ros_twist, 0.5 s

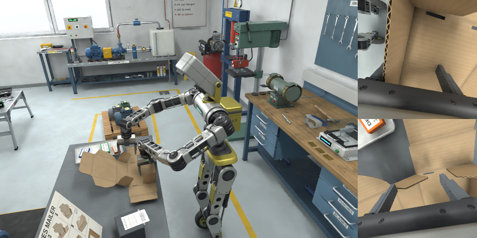R 556 -120 82, 7 0 -100, -100 2 -7, 92. L 446 23 15, 0 0 -100, 100 2 0, 83. Base. Camera 517 1270 1007, -19 -87 -46, -97 23 -3

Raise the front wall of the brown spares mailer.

right_twist: {linear: {x: -0.092, y: 0.002, z: 0.022}, angular: {x: 0.00, y: 0.15, z: 0.00}}
right_gripper: {position: 0.090}
left_twist: {linear: {x: 0.000, y: 0.000, z: 0.000}, angular: {x: 0.00, y: 0.00, z: 0.00}}
left_gripper: {position: 0.084}
cmd_vel: {linear: {x: 0.000, y: 0.000}, angular: {z: 0.000}}
